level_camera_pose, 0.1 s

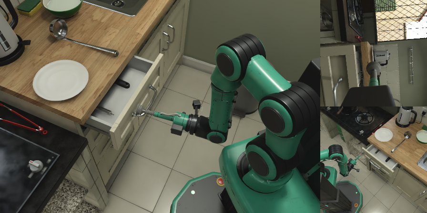R -59 778 541, -96 0 30, 0 -100 0, 40. Camera 1715, 2 81 58, 100 -2 0
R485694385404500530500400500040

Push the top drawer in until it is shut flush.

R485698385
